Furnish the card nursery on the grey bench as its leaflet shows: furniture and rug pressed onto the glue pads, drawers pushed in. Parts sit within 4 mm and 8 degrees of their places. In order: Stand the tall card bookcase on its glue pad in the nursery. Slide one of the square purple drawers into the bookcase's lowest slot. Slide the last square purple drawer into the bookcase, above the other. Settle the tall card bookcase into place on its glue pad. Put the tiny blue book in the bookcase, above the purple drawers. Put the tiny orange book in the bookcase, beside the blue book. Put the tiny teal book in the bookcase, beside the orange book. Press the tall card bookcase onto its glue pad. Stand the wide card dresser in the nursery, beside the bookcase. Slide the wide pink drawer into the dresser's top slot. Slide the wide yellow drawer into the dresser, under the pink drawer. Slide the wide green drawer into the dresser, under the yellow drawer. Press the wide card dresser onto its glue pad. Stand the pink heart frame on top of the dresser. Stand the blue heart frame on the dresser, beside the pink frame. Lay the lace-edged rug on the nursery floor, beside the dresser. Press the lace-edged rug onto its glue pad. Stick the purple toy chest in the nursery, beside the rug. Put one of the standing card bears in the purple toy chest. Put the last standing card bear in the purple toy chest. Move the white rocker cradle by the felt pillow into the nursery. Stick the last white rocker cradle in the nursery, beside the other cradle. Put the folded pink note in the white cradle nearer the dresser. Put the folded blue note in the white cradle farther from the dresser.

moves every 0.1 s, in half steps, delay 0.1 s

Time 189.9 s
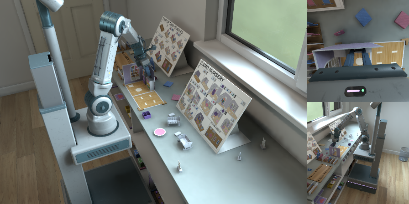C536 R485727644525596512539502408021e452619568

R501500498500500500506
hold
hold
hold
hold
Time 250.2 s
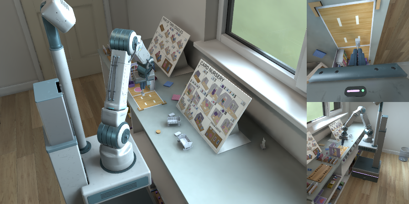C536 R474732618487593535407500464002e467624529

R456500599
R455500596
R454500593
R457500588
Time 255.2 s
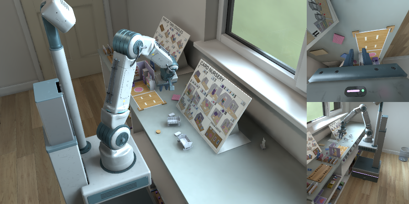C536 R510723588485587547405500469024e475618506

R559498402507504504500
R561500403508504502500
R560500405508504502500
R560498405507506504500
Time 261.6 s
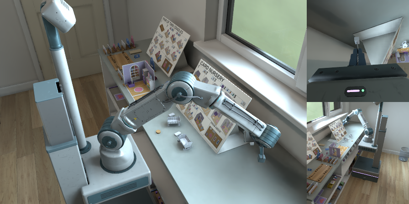C536 R595721489509567573400505508002e517640472

R400454495494510499500
R399462515496506500500
R404478546
R412494570499496502500
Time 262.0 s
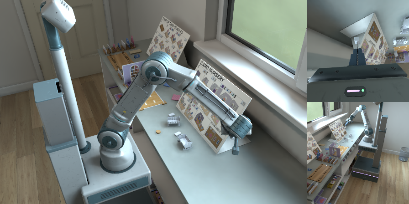C536 R574713492514569570401507514002e496624477

R420506585501490503500
R426510591501488503500
R428512592501488503500
R428512592502488501500
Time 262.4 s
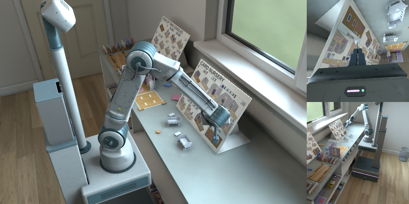C536 R557715511508569572400505506002e486619482

R430512592502488501500
R428512592501488503500
R428512592501488503500
R428510592504488502500
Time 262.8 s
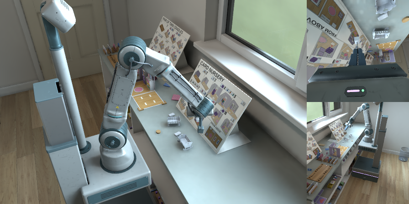C536 R540718534500568573400504496002e478616487

R428512592504488502500
R429512590501490503500
R429512590501490503500
R429512590502488501500
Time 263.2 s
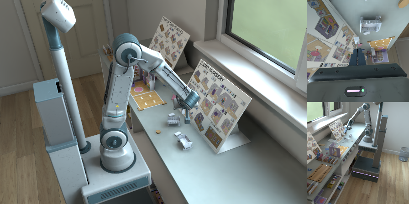C536 R526721552494568573401502489002e474615491

R429512590502488501500
R429512590501488503500
R429510590501488503500
R431512591504490502500
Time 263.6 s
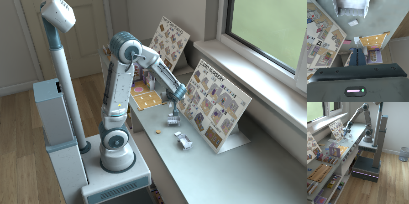C536 R510723572486567573402501480002e474616496

R428512592504490502500
R428512592501488503500
R431510591501488503500
R431512591502490501500
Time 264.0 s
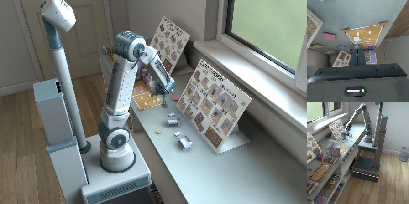C536 R495726592479566572404500472002e477618504

R431512591502490501500
R431512591502488501500
R431510591503488504500
R431510591503490504500
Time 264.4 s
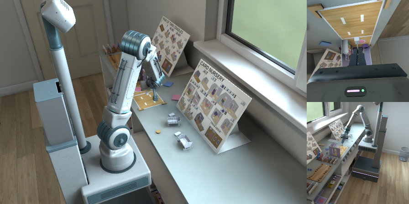C536 R479729612471564571407499464002e482623516

R433510590502492501500
R435510586502492501500
R442508581
R450506578503500499500
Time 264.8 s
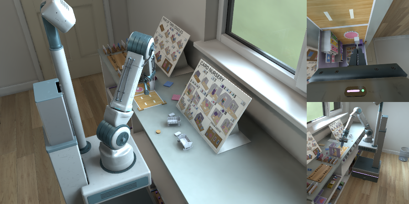C536 R465731631467564570409498459002e484630529

R455504574502504496500
R459504569502506496500
R469502558501506498500
R479502543501504498500
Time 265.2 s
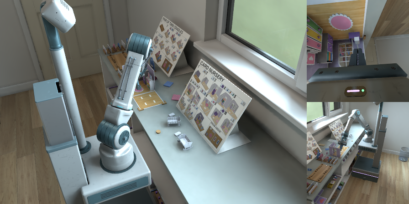C536 R455732645470564571408499462002e481635539

R488500523
hold
R502498501
hold
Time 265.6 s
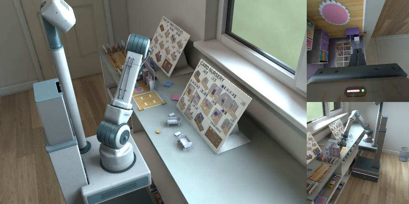C536 R454732648471564572407500463002e480636541

R500502500500502500500
R501512503
R503522504
R503526504
